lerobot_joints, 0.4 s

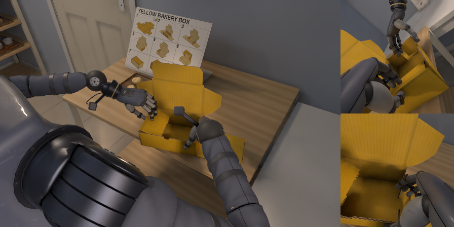R joints 27 41 -46 110 36 -53 56, 517 -103 841, -2 46 -89, 100 7 2, 79, tips 15 0 124, 22 92 126, 3 96 125, -12 88 121, -28 90 109. L joints 37 47 -58 104 85 -33 -44, 505 84 853, 24 -30 -92, -27 89 -36, 15, tips 16 -37 121, 21 -67 124, 4 -67 124, -12 -67 122, -28 -69 109. Torso joints 703. Base. Camera -24 -417 1500, 60 45 -66, 56 -83 -5
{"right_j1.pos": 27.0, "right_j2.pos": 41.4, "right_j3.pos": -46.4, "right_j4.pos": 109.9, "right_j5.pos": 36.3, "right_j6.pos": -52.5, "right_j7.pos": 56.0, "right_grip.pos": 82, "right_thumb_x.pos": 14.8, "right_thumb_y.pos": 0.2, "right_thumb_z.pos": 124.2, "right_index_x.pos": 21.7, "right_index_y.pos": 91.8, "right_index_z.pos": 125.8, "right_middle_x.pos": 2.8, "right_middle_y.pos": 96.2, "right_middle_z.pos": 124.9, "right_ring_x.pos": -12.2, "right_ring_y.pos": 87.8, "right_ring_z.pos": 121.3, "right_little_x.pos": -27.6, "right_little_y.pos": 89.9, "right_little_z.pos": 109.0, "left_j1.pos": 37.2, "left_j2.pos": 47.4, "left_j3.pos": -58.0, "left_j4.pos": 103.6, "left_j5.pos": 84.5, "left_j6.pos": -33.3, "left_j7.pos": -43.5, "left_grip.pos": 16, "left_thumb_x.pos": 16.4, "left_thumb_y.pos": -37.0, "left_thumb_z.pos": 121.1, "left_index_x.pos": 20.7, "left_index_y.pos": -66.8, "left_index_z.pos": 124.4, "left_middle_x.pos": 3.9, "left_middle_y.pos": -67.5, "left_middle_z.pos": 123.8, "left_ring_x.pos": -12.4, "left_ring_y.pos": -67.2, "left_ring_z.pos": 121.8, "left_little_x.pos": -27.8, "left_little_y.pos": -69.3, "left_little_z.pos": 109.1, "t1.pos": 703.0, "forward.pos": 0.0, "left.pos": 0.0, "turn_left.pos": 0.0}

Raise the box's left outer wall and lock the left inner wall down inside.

{"right_j1.pos": 27.0, "right_j2.pos": 41.3, "right_j3.pos": -46.4, "right_j4.pos": 109.8, "right_j5.pos": 36.3, "right_j6.pos": -52.5, "right_j7.pos": 55.9, "right_grip.pos": 81, "right_thumb_x.pos": 15.2, "right_thumb_y.pos": 1.2, "right_thumb_z.pos": 124.3, "right_index_x.pos": 20.7, "right_index_y.pos": 93.7, "right_index_z.pos": 124.8, "right_middle_x.pos": 3.9, "right_middle_y.pos": 94.4, "right_middle_z.pos": 125.1, "right_ring_x.pos": -12.2, "right_ring_y.pos": 94.3, "right_ring_z.pos": 121.3, "right_little_x.pos": -27.6, "right_little_y.pos": 95.4, "right_little_z.pos": 107.0, "left_j1.pos": 42.2, "left_j2.pos": 45.2, "left_j3.pos": -62.6, "left_j4.pos": 103.3, "left_j5.pos": 74.0, "left_j6.pos": -40.2, "left_j7.pos": -32.5, "left_grip.pos": 21, "left_thumb_x.pos": 15.5, "left_thumb_y.pos": -30.4, "left_thumb_z.pos": 122.7, "left_index_x.pos": 20.7, "left_index_y.pos": -65.2, "left_index_z.pos": 124.2, "left_middle_x.pos": 3.9, "left_middle_y.pos": -68.1, "left_middle_z.pos": 124.6, "left_ring_x.pos": -12.4, "left_ring_y.pos": -64.8, "left_ring_z.pos": 121.7, "left_little_x.pos": -27.7, "left_little_y.pos": -66.7, "left_little_z.pos": 109.0, "t1.pos": 703.5, "forward.pos": 0.0, "left.pos": 0.0, "turn_left.pos": 0.0}
